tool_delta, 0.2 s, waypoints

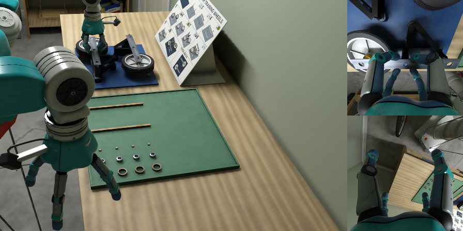R -124 503 439, -1 100 0, 12 0 99, 126, tips 0 -73 123, 72 0 123, 0 72 123, -72 0 123. L -241 733 1334, 1 100 0, 86 0 -50, 35, tips 0 24 122, 24 0 122, 0 -24 122, -24 0 122. Base. Camera 1677, 5 61 79, 100 -9 0

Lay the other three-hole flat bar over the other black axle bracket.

R500500500 L499500507500500500485t500489495i483500493m500517493r517500493 B500500500
